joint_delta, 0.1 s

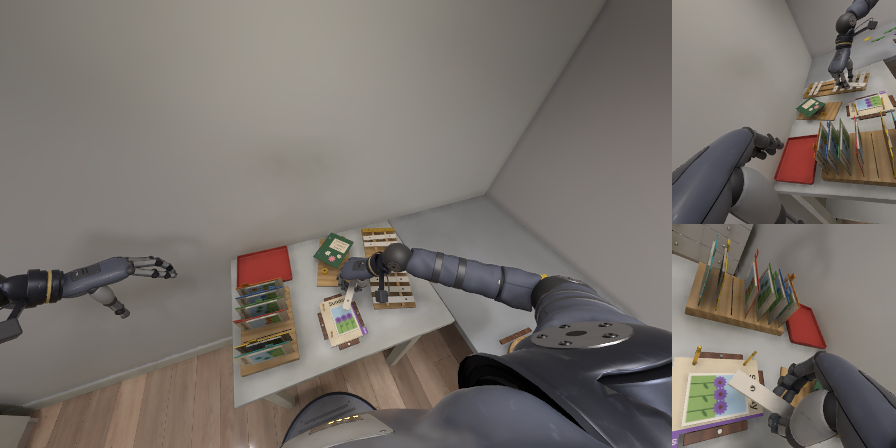R joints 22 53 -53 109 55 -44 -11, 428 -177 107, 0 0 -100, 58 81 0, 18, tips 15 31 125, 24 63 125, 7 63 125, -10 41 60, -21 40 54. L joints 43 75 -54 97 122 -53 -56, 484 314 281, 0 -24 -97, -51 84 -21, 96, tips 15 12 123, 21 -106 124, 4 -106 125, -13 -107 122, -28 -104 102. Torso joints 910. Base. Camera 126 -25 771, 64 -21 -74, -31 -95 0

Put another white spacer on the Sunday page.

R525482467500547487412486t501507499i499497499m500497499r500500500l500500500 B500500500
